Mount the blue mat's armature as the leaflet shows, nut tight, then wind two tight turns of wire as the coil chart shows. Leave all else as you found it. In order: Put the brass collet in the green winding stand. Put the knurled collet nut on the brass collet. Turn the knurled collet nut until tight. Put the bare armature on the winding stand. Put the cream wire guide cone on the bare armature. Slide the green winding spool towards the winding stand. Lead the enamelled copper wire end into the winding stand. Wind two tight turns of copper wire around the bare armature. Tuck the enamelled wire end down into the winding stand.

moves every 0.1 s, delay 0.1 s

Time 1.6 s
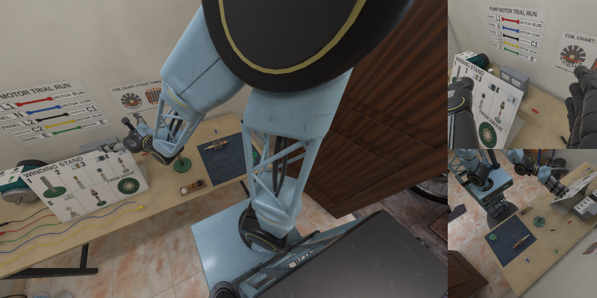C551 R396617356415524548549500587152t500408676i530590678m500590678r470590678e515509288

hold
Ri500503499r500503499
Ri500513494r500513494
Ri500521490r500521490
Ri500528482r500528482
Ri500521485r500521485
Ri500512490r500512490
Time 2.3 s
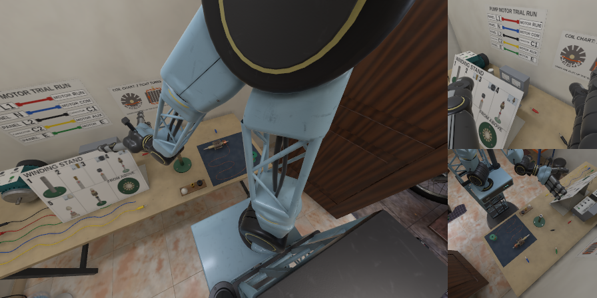C551 R396617356415524548549500587152t500407676i530615665m500590678r470615665e515509288

hold
Ri500508494r500508494
Ri500507494r500507494
Rt500504500m500497500
R500499500t500507500m500493500
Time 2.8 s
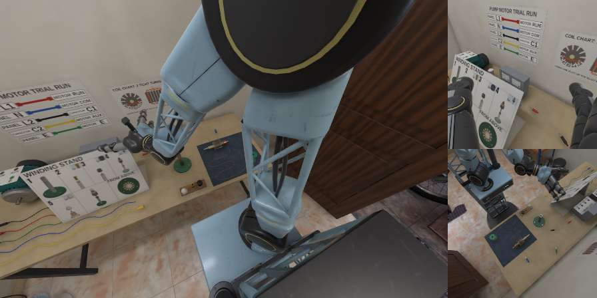C551 R396617356415524548549500587152t500408676i530624658m500590678r470624658e515509288

Rt500510500m500490500
Rt500511500m500489500
Rt500510499m500489499
Rt500508499m500489499
Rt500507499m500490499
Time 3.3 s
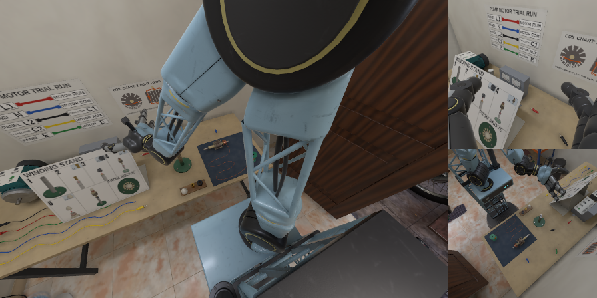C551 R396617356415524548549500587126t500423676i530625657m500572678r470625657e516509288

Rt500506500m500490500
Rt500507500m500489500
Rt500507500m500488500
Rt500508500m500488500
Rt500509500m500488500
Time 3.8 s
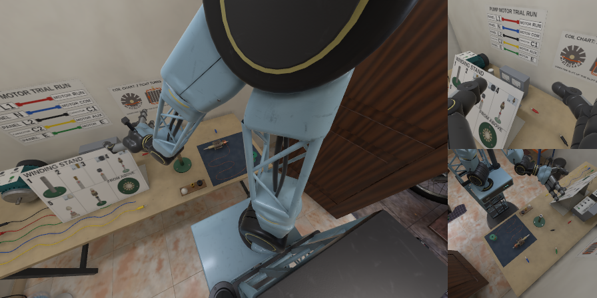C551 R396617356415524548549500587101t500432676i530625657m500556678r470625657e516509288

Rt500509500m500488500
Rt500509500m500488500
Rt500509500m500488500
Rt500509500m500490500
Rt500510500m500495500
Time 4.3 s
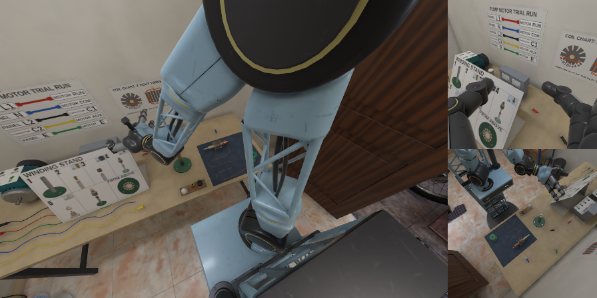C551 R396617356415524548549500587073t500443676i530625657m500539678r470625657e516509288

Rt500509500m500496500
Rt500510500
Rt500511500
Rt500503500
Rt500508499i500498501m500486497r500498501
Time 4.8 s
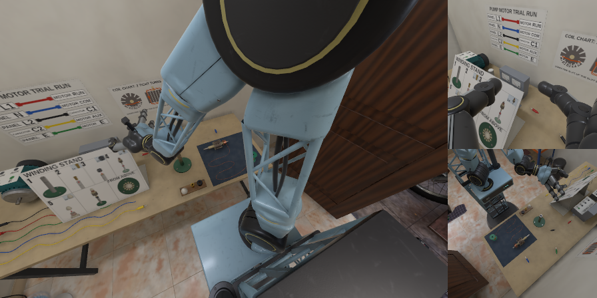C551 R396617356415524548549500587056t500456676i530625657m500536678r470625657e516509288

Rt500502500i500500499m500499500r500500499
Rt500505500i500501499m500502501r500501499
Rt500504500
hold
Rm500501500
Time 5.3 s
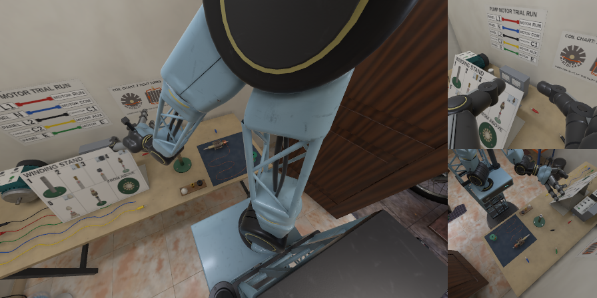C551 R396617356415524548549500587050t500462676i530625656m500535678r470625656e516509288

hold
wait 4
Re495496503
R500501500
Re490493505
Re489492505
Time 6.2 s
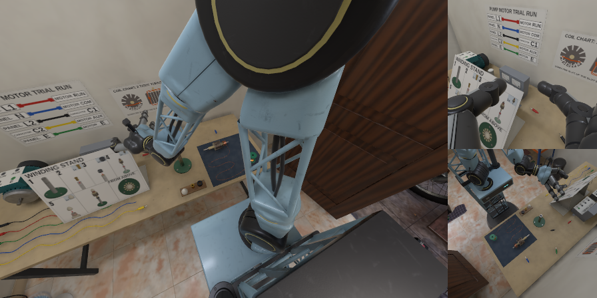C552 R396620356415524548549500587050t500462676i530625656m500535678r470625656e513509289

Re487490506
Re486490507
Re485490508
Re484489509
Re482489509
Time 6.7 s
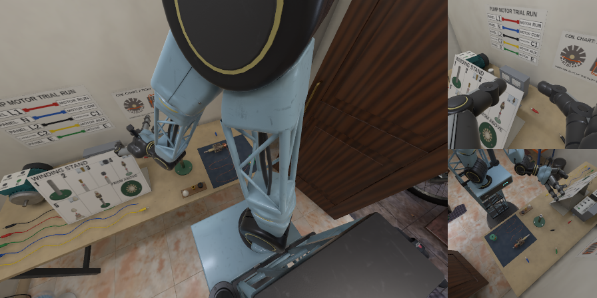C552 R396627356415524548549500587050t500462676i530625656m500535678r470625656e506511293

Re480488510
Re479488511
Re478489512
Re477489512
R500501500e476489512
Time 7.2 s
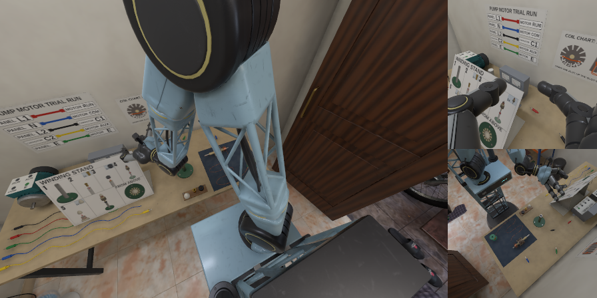C552 R396638356415524548549500587050t500462676i530625656m500535678r470625656e495515299

Re476490512
Re477491512
Re478492512
Re478492512
Re478493512
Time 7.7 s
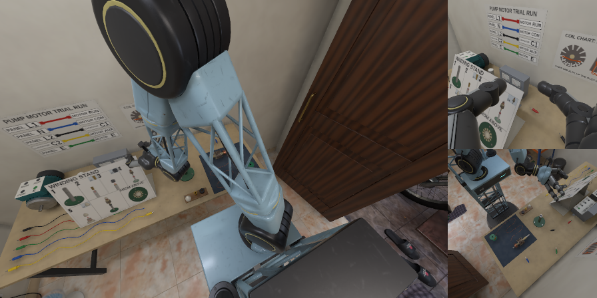C552 R396649356415524548549500587050t500462676i530625656m500535678r470625656e483521305

Re478494512
Re478494511
Re478495511
Re479495511
Re479496511
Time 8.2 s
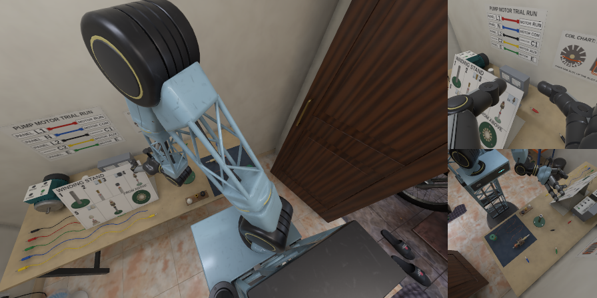C551 R396660356415524547549500587050t500462676i530625656m500535678r470625656e471529311

Re479497511
Re480497511
Re481498511
Re481498510
R501500500e481498510
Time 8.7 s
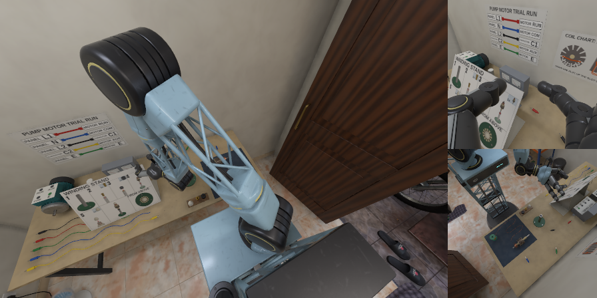C552 R396671356415524548549500587050t500462676i530625656m500535678r470625656e460539317

Re481499510
Re483499509
Re487500507
R500499500e490500505
Re492499504
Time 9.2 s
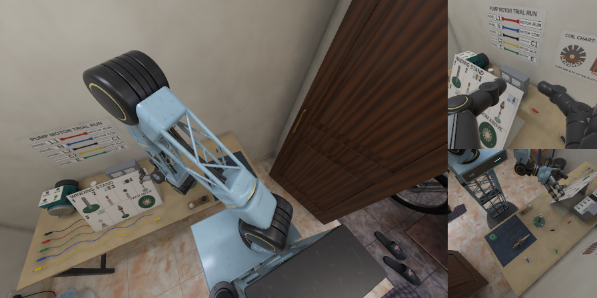C551 R396680356415524548549500587050t500462676i530625656m500535678r470625656e452548321

Re493499503
hold
Re496500502
hold
hold
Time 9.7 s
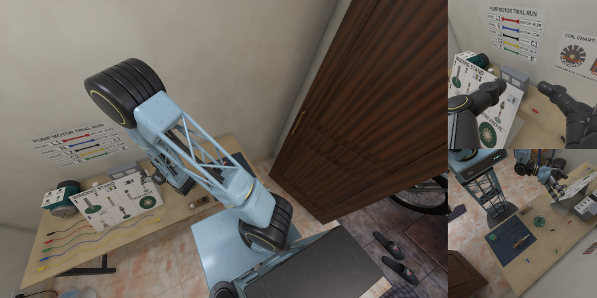C551 R396684356415524548549500587050t500462676i530625656m500535678r470625656e449552322

hold
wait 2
R500499501
R500499502 B498500500
R499499503 B497500500
R499499503 B495500500
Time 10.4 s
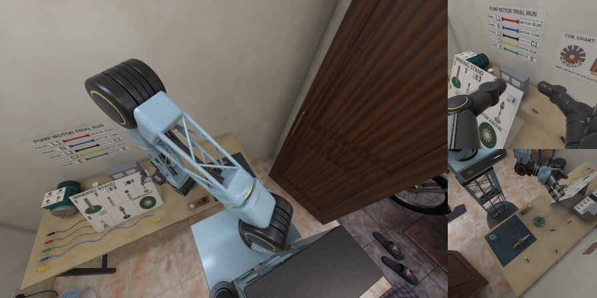C552 R396684357415524548549500587050t500462676i530625656m500535678r470625656e450551322

R498500505 B494500500
R497500507 B493500500
R496499508 B492500500
R496499509 B491500500
R497499509 B490500500
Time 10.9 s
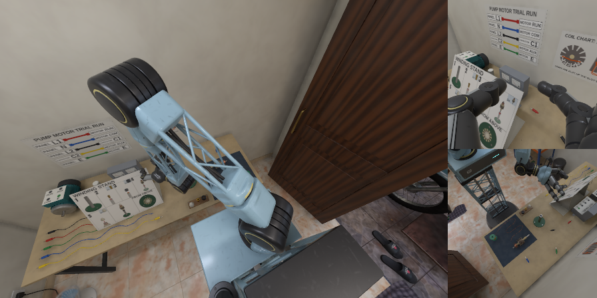C552 R394684360415524548549500587050t500462676i530625656m500535678r470625656e451551323

R496500510 B489500500
R495500511 B488500500
R495500512 B487500500
R495499512 B486500500
R494499513 B485500500
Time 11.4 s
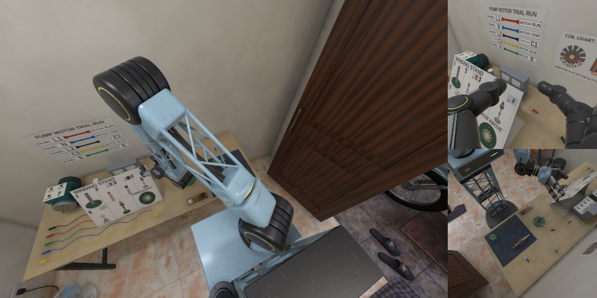C552 R391684366415524547549500587050t500462676i530625656m500535678r470625656e452552326

R494499515e500501503 B484500500
R494500515 B484500500
R494500514 B484500500
R494500515 B483500500
R493499516 B483500500
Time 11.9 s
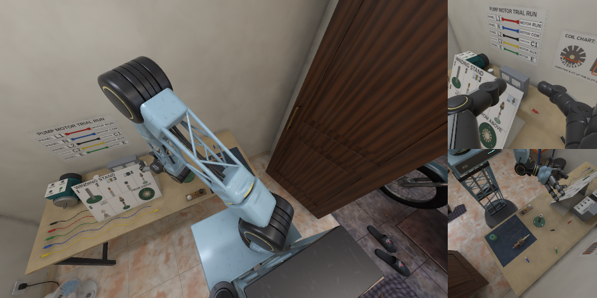C552 R388684374415524548549500587050t500462676i530625656m500535678r470625656e453553328

R493500515 B483500500
R493500515 B483500500
R494500516 B483500500
R494499515e500502502 B483500500
R494500515e499502502 B483500500
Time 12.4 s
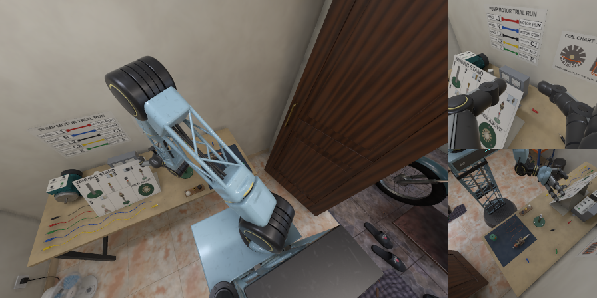C551 R384684382415524548549500587050t500462676i530625656m500535678r470625656e453554331

R493500514 B484500500
R493499515 B484500500
R494499515 B485500500
R495499513 B485500499
R495500512 B486500500
